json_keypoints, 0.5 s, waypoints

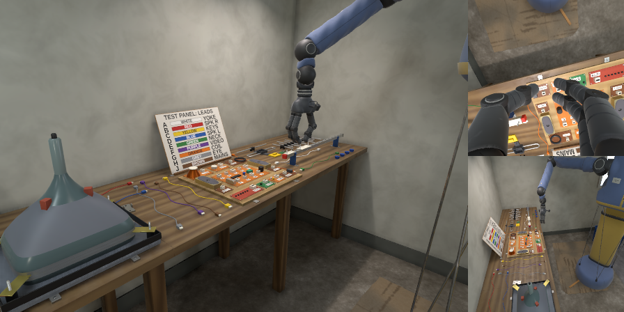R 420 -662 938, 1 1 -100, 86 51 1, 26, tips 0 -25 176, 15 23 178, -15 23 178. Base. Camera 659 588 1232, 4 -96 -29, -100 -4 0
{"arm": {"points": [419.0, -663.3, 1058.2, 400.0, -674.0, 938.0, 439.3, -650.6, 938.4], "thumb": [0.0, -24.9, 176.4], "index": [15.2, 23.3, 178.2], "middle": [-15.2, 23.3, 178.2]}, "base": [0.0, 0.0, 0.000]}

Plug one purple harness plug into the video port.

{"arm": {"points": [415.4, -658.7, 1062.3, 397.1, -670.0, 942.0, 436.6, -646.6, 942.6], "thumb": [0.0, -24.9, 176.2], "index": [15.2, 23.6, 178.3], "middle": [-15.2, 23.6, 178.3]}, "base": [1.7, -19.1, 0.074]}
